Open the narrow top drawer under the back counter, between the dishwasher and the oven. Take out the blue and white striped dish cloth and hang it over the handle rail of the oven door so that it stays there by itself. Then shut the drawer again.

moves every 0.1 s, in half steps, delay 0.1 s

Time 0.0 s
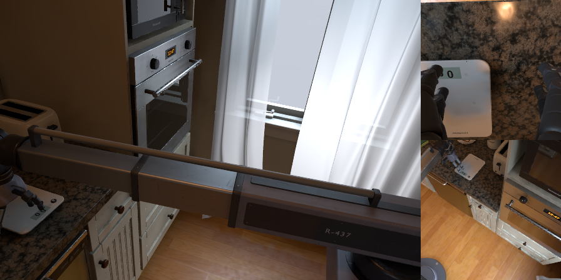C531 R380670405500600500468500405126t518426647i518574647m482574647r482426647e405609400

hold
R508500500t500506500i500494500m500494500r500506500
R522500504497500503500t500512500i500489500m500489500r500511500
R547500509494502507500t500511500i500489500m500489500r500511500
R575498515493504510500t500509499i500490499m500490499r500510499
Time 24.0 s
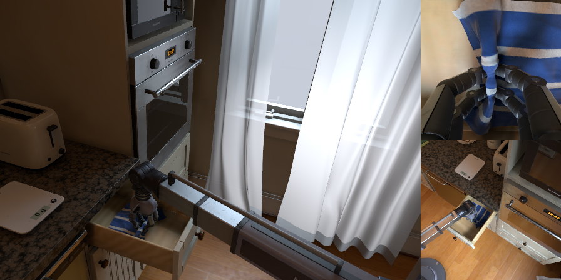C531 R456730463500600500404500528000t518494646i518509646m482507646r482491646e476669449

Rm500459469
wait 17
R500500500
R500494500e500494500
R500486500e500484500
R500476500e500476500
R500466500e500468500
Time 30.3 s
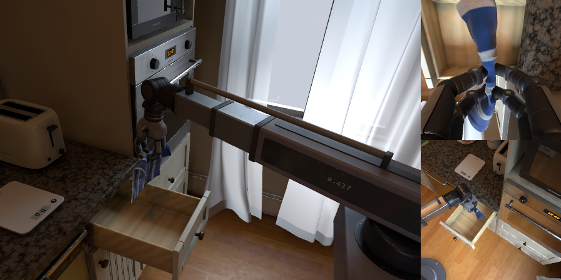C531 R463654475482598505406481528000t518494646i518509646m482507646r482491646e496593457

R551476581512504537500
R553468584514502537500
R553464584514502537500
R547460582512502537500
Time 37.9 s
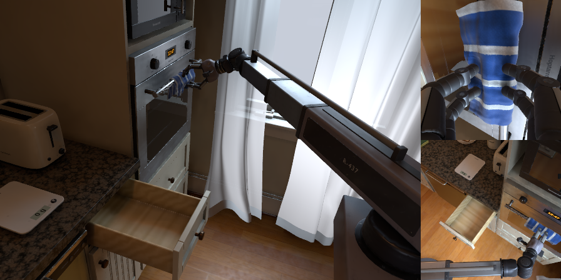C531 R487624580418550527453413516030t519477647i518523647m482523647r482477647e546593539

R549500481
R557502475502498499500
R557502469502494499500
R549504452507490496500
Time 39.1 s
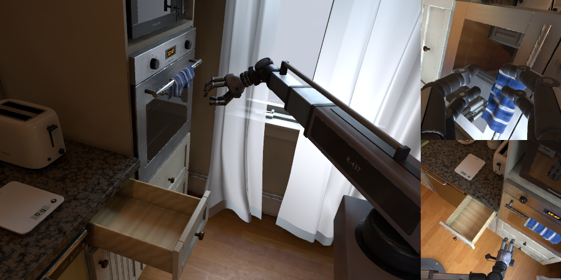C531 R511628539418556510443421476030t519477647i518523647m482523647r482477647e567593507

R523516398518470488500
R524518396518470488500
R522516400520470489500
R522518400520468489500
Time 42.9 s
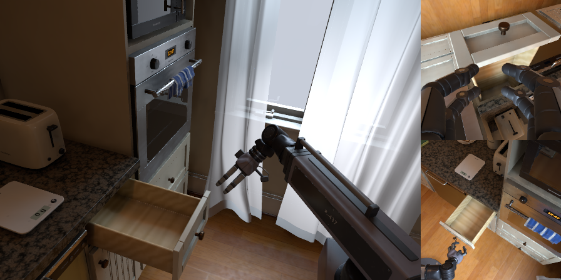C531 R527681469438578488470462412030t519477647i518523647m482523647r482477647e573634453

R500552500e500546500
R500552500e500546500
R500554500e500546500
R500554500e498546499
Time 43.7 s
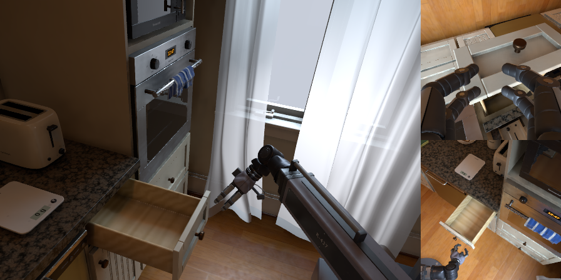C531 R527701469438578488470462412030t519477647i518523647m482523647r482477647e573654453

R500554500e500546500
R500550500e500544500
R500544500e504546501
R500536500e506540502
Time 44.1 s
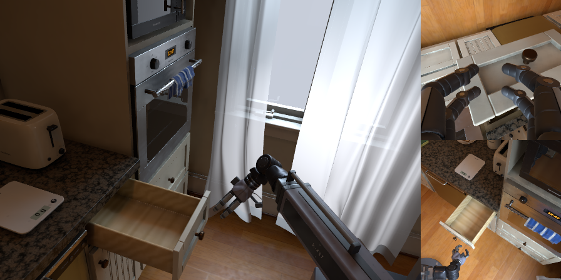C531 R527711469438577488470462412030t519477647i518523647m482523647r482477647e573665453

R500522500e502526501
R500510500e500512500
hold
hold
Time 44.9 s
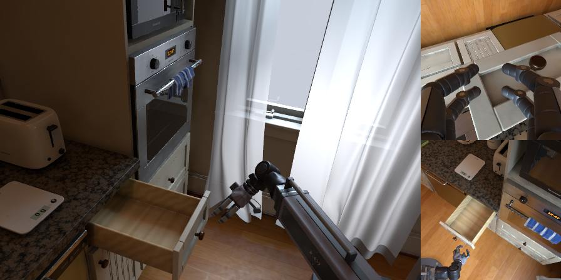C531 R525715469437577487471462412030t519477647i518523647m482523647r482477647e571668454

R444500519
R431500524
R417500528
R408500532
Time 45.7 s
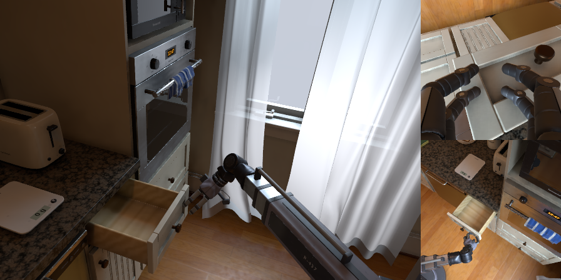C531 R493715480437577487471462412030t519477647i518523647m482522646r482476646e542668467

R405500533
R403500533
R401500532
R403500533
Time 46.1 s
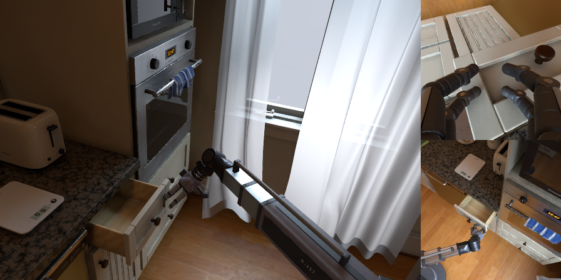C531 R473715486437577487471462412030t519477647i518523647m482523646r482477647e523668474

R408500532
R413500529
R426500525
R440500520
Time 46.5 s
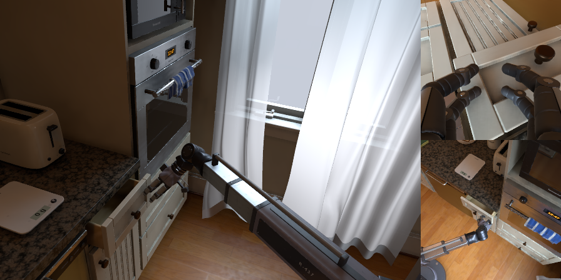C531 R455715493437577487471462412030t519477647i518523647m482523647r482477647e507668481

R456500514r500500499
R466500511
R473500509
R474500509
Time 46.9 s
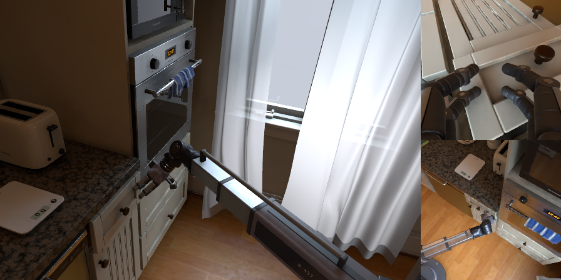C531 R446715496437577487471462412030t519477647i518523647m482523646r482477646e499668484

R481500507
R488500505
hold
hold
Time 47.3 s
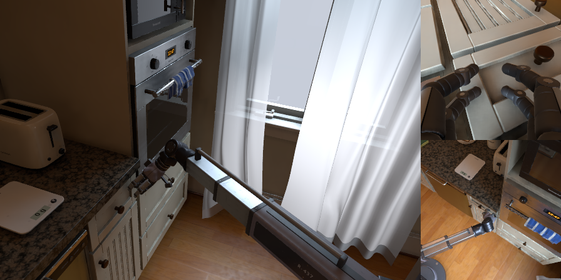C531 R442715497437577487471462412030t519477647i518523647m482523646r482477646e497668486

hold
R509500498t500495499i500505500m500506500r500494500
R518500495t500489499i500511500m500512500r500489500
R535500487t500487500i500514500m500514500r500486501
R549500483r500490500
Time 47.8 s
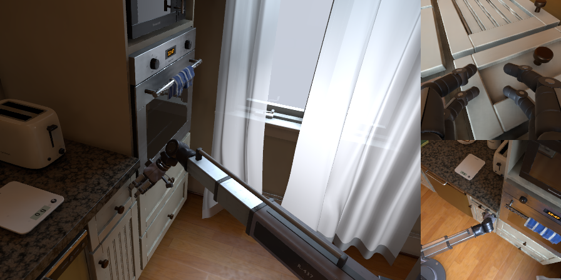C531 R444715496437577487471462412045t519469646i518530647m482530647r482470646e500668484

R562500478t500495500r500494500
R572500475
R567500478
R557502481
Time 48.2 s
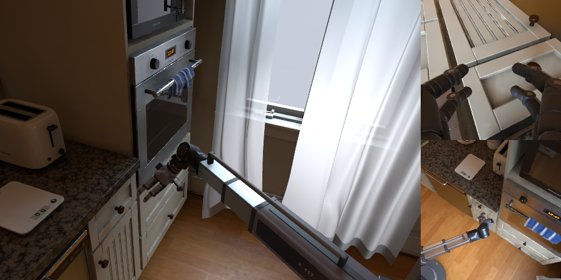C531 R458715492437576487471462412059t519462646i518537647m482537647r482462647e513668479

R541502487
R525500493
R509502496
hold
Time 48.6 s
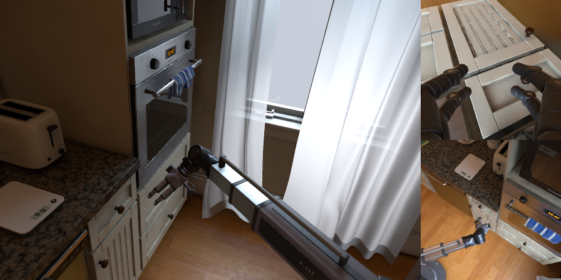C531 R466715489437577487471462412060t519462646i518538647m482537647r482462646e519668476

hold
R500500500
hold
hold
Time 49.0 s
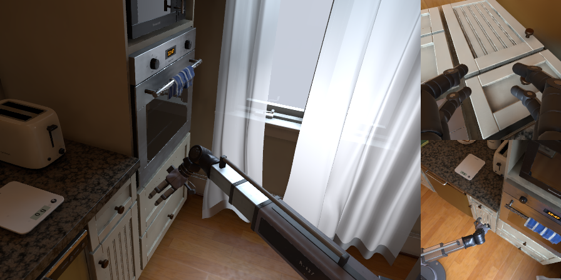C531 R466715489437577487471462412060t519462646i518538647m482537647r482462646e519668476

hold
hold
hold
hold
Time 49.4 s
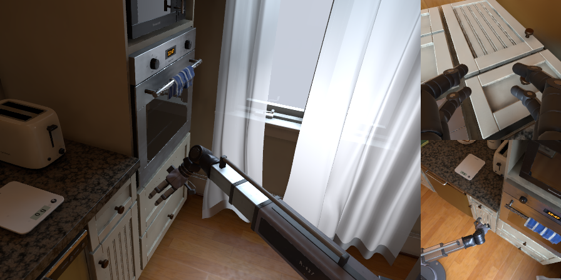C531 R466715489437577487471462412060t519462646i518538647m482537647r482462646e519668476

done
